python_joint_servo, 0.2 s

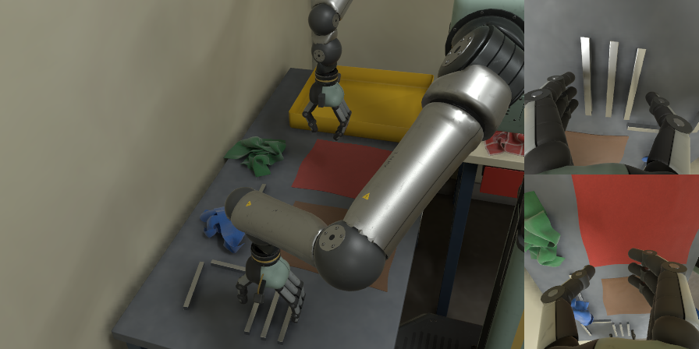R joints 98 37 -124 115 -60 -6 -16, 439 -188 158, 0 1 -100, -100 0 0, 49, tips 0 -34 145, 23 32 146, 0 33 146, -23 33 146. L joints 37 58 -63 99 -72 -28 -56, 422 337 38, 1 0 -100, 100 8 1, 105, tips 0 62 145, 23 -60 147, 0 -60 147, -23 -60 147. Torso joints 872. Base. Camera 96 1051 998, 32 -72 -61, -93 -35 -7
right.servo_j([1.712, 0.647, -2.171, 2.011, -1.045, -0.107, -0.271])
right.gripper.move(0.049)
right.move_thumb(0.000, -0.034, 0.145)
right.move_index(0.023, 0.032, 0.146)
right.move_middle(0.000, 0.033, 0.146)
right.move_ring(-0.023, 0.033, 0.146)
left.servo_j([0.648, 1.004, -1.099, 1.723, -1.264, -0.497, -0.969])
left.gripper.move(0.105)
left.move_thumb(0.000, 0.062, 0.145)
left.move_index(0.023, -0.060, 0.147)
left.move_middle(0.000, -0.060, 0.147)
left.move_ring(-0.023, -0.060, 0.147)
torso.move(0.872)
base.move(0.000, 0.000, 0.000)

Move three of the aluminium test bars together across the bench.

right.move_index(0.023, 0.033, 0.146)
left.servo_j([0.634, 0.991, -1.108, 1.695, -1.232, -0.505, -0.996])
left.gripper.move(0.106)
left.move_index(0.023, -0.061, 0.147)
left.move_middle(0.000, -0.061, 0.147)
left.move_ring(-0.023, -0.061, 0.147)
